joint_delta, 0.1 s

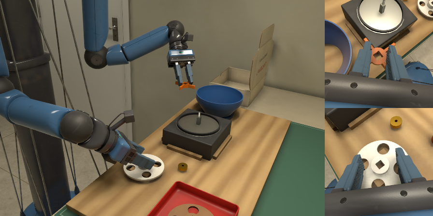R joints -3 -6 101 44 -71 114, 474 -47 65, 35 68 -64, 89 -45 0, 58. L joints 44 -11 125 49 -103 111, 401 293 166, 55 -50 -67, -67 -75 0, 29. Torso joints 767. Base. Camera 882 -565 557, -50 74 -46, 82 57 2

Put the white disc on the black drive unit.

R499500482503515489500 L501500500500500500472 B500500500
